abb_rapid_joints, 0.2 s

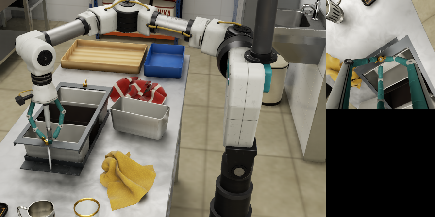R joints 100 16 -102 68 -79 84 -65, 610 11 127, 0 0 -100, 42 -91 0, 26, tips 0 -20 199, 17 10 199, -17 10 200. Torso joints 366. Base. Camera 148 1100 926, 8 -85 -51, -99 -11 3
MoveAbsJ [99.9,16.4,-102.3,67.7,-79.0,83.9,-64.7], vmax, fine, tool0;
g_MoveTo 26.2;
Set_thumb [0.0,-19.5,199.4];
Set_index [17.3,9.9,198.9];
Set_middle [-16.6,9.5,199.6];
Set_torso [365.9];
Set_base [0.0,0.0,0.0];

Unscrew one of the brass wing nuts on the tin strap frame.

MoveAbsJ [99.8,16.5,-102.1,67.7,-79.5,83.9,-73.4], vmax, fine, tool0;
g_MoveTo 25.3;
Set_thumb [0.0,-18.5,199.7];
Set_index [18.1,8.0,199.8];
Set_middle [-16.3,10.0,199.7];
Set_base [0.0,-0.1,0.0];
